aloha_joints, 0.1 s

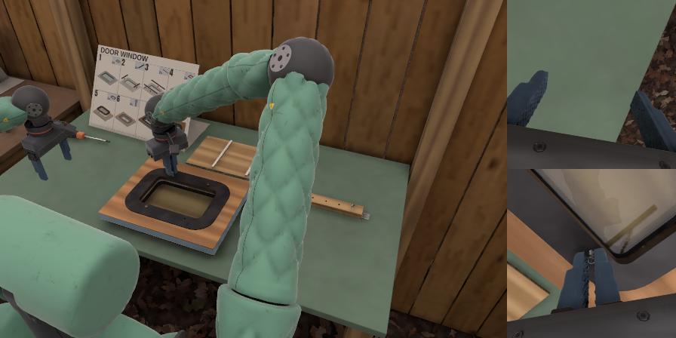R joints 133 8 -133 101 -47 57 -165, 723 79 80, 1 0 -100, -74 67 -1, 8. L joints 112 70 -99 118 -79 96 -54, 642 396 122, 0 0 -100, -98 22 0, 88. Torso joints 489. Base. Camera -175 -299 870, 76 11 -64, 14 -99 1
[1.951, 1.219, -1.734, 2.065, -1.370, 1.680, -0.947, 0.80, 2.313, 0.146, -2.317, 1.755, -0.827, 0.989, -2.883, 0.07, 0.489, 0.000, 0.000, 0.000]

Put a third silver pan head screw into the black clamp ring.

[1.950, 1.221, -1.735, 2.066, -1.371, 1.679, -0.948, 0.80, 2.297, 0.153, -2.305, 1.756, -0.850, 0.995, -2.868, 0.00, 0.490, 0.000, 0.000, 0.000]
